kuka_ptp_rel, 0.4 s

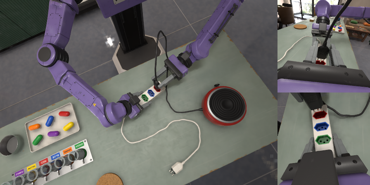R joints 70 43 106 72 92 94 70, 566 -156 831, -17 69 -71, 97 23 0, 52. L joints 87 35 73 95 32 -22 57, 542 -79 911, 21 -97 -13, -98 -20 -6, 34. Torso joints 654. Camera 729 -184 1519, -28 2 -96, 41 91 -10

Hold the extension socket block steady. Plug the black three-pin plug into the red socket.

R: PTP_REL {A1 0.01, A2 -0.03, A3 -0.01, A4 -0.05, A5 0.00, A6 0.02, A7 -0.02}
R: GRIP(41.8)
L: PTP_REL {A1 0.15, A2 -0.15, A3 -0.48, A4 -0.19, A5 0.44, A6 0.26, A7 0.76}
L: GRIP(0.0)
